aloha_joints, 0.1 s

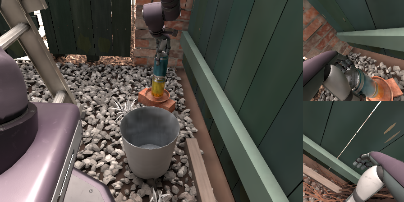R joints -46 18 -42 138 49 -12 -50, 456 -193 457, 0 0 -100, 100 0 0, 114, tips 15 -24 137, 21 109 141, 4 109 141, -13 110 136, -28 111 118. L joints 42 58 -33 60 41 13 -24, 408 836 280, 0 0 -100, -47 -88 0, 68, tips 15 1 140, 21 -84 141, 4 -80 141, -12 -81 136, -28 -86 121. Torso joints 86. Camera 276 -50 698, 9 80 -60, 100 -6 8
[0.741, 1.011, -0.568, 1.056, 0.717, 0.229, -0.425, 0.59, 0.015, 0.001, 0.140, 0.021, -0.084, 0.141, 0.004, -0.080, 0.141, -0.012, -0.081, 0.136, -0.028, -0.086, 0.121, -0.803, 0.306, -0.738, 2.414, 0.861, -0.211, -0.864, 1.00, 0.015, -0.024, 0.137, 0.021, 0.109, 0.141, 0.004, 0.109, 0.141, -0.013, 0.110, 0.136, -0.028, 0.111, 0.118, 0.086]

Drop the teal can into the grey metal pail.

[0.741, 1.010, -0.568, 1.056, 0.717, 0.228, -0.425, 0.52, 0.015, -0.003, 0.140, 0.021, -0.079, 0.141, 0.004, -0.075, 0.141, -0.012, -0.076, 0.136, -0.028, -0.082, 0.121, -0.803, 0.307, -0.738, 2.414, 0.861, -0.211, -0.864, 1.00, 0.015, -0.024, 0.137, 0.021, 0.109, 0.141, 0.004, 0.109, 0.141, -0.013, 0.110, 0.136, -0.028, 0.111, 0.118, 0.086]
